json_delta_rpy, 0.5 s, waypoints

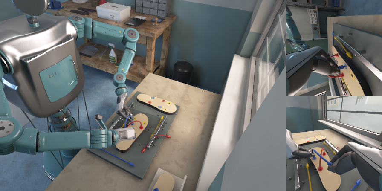R 546 -47 114, -33 48 -81, 82 57 0, 2, tips 15 33 125, 17 56 126, 7 45 63. L 505 72 78, 73 0 -68, 0 100 0, 0, tips 15 -38 126, 16 -54 126, 7 -44 67. Base. Camera 841 -498 817, -32 68 -65, 89 45 3

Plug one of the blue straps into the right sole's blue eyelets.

{"right": {"grip": 0.00, "thumb": {"thumb_x": 2.0, "thumb_y": 10.0, "thumb_z": -2.8}, "index": {"index_x": 1.2, "index_y": -9.1, "index_z": -3.2}, "middle": {"middle_x": 0.0, "middle_y": 0.0, "middle_z": -0.1}}, "left": {"position": {"x": -0.4, "y": 0.6, "z": -5.2}, "rotation": {"roll": -0.6, "pitch": 0.2, "yaw": -0.1}, "thumb": {"thumb_x": 0.9, "thumb_y": -12.0, "thumb_z": -4.0}, "index": {"index_x": 2.0, "index_y": 11.0, "index_z": -3.0}, "middle": {"middle_x": 0.0, "middle_y": 0.0, "middle_z": -1.0}}, "base": {"forward": 0.0, "left": -0.1, "turn_left": 0.0}}
